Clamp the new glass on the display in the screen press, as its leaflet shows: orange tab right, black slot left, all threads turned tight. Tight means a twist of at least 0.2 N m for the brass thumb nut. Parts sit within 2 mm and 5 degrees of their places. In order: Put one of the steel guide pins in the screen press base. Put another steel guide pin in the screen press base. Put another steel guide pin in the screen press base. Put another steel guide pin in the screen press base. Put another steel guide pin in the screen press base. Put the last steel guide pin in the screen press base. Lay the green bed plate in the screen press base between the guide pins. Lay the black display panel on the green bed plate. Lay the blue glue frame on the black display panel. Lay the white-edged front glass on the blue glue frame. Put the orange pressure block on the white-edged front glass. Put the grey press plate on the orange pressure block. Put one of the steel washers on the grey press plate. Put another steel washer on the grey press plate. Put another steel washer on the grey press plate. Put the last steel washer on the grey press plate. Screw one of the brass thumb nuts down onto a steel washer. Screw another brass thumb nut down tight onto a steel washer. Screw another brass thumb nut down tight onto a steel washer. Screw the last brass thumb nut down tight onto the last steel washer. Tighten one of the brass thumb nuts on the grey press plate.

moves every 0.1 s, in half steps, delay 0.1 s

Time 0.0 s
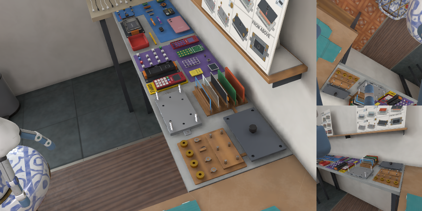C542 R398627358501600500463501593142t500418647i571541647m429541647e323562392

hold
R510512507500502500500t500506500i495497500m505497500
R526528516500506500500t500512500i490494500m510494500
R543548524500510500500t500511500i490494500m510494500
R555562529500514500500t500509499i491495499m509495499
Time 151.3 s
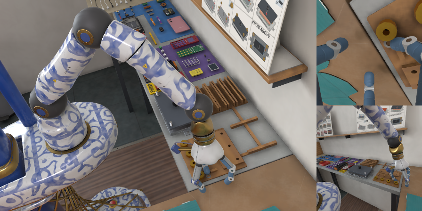C542 R502701389507597477571512569069t500457645i537521645m463521645e442585424

Ri500500501
hold
hold
R500492503t500504496i496498495m504498495
R497482506501498501500t500508491i492495488m509495488
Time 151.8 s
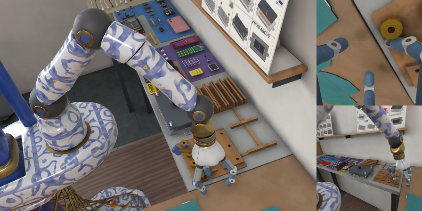C542 R503701388507597476571512569069t500457645i537521646m463521645e442586423

R497478509504498501500t500512489i491494488m510494489
R497482509507498501500t500511492i491495493m509495493
R498490511510496504500i491495497m509495497
R498498511514494505500i491495499m509495499
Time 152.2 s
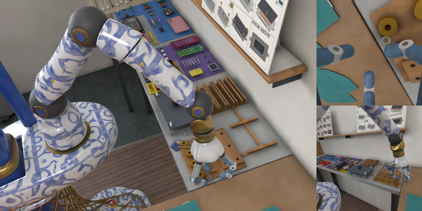C542 R502698389506598479570511571045t500470634i527515634m474515634e440584423

R496502513516494507500t500503499i489494499m510494499
R496504513514496505500t500505500i495497500m504497500
R498506514514496505500t500507500i495497500m504497500
R496508513514496505500t500509500
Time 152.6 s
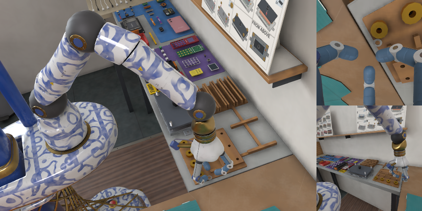C542 R501698392503599489567506574025t500475633i516509633m484509633e439584418

R497510509511496502500t500504500
R499510507508496500500t500504500m502500500
R499510504506498500500t500500499i498499499m503499499
R499510504504500501500t500503498i495497497m505497497
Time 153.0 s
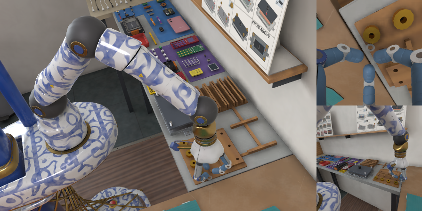C542 R501700394501600497564502576017t500482633i513508633m486508633e439586415

Rt500502500i501500500m499500500
Ri502501501m498501501
hold
hold
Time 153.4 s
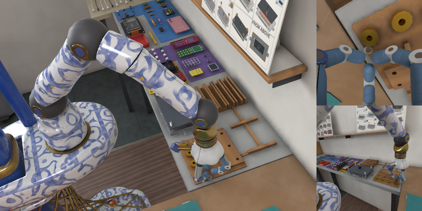C542 R500701395501600499564501576013t500485632i512507632m488507632e440587414

R500510497500504500500
R500520497500510500500
R500524497500512500500
R499522499500510500500
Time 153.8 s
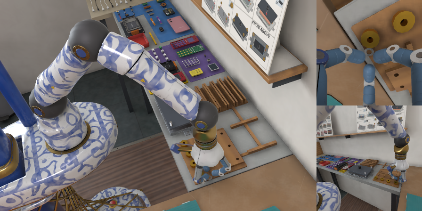C542 R501703395501600499567500574014t500485633i513508633m487508633e441588413

R500520500500506500500
R500516500
hold
hold
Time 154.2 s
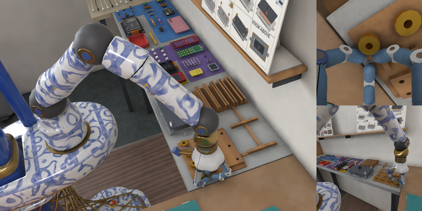C542 R501707394500600499571500571014t500485633i513508632m487508632e443590413

Rt500503500i498499500m502499500
Rt500505500i496498500m504498500
hold
R500502500t500504500i496498500m504498500
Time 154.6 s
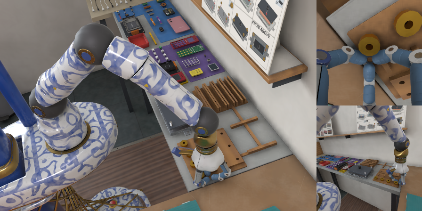C542 R500707394500600499571500571010t500488633i512507632m488507633e443590413

Rt500501498i498498498m502498498
Rt500503497i495497496m505497496
Rt500505496i493496494m507496494
hold
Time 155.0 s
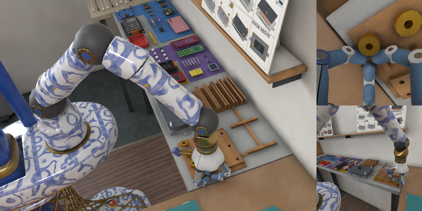C542 R501707394500600499571500571010t500488633i511506632m489506633e443590413

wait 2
R500500500
R500492500
R500476500
R499446501
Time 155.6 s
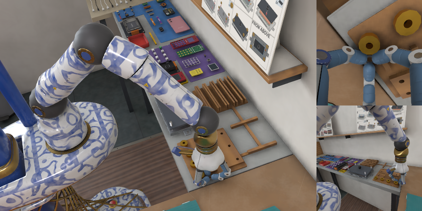C542 R501706394500600499571500571010t500488633i511507632m488506633e443590413

R497420506
R485414527
R474426555
R460454581
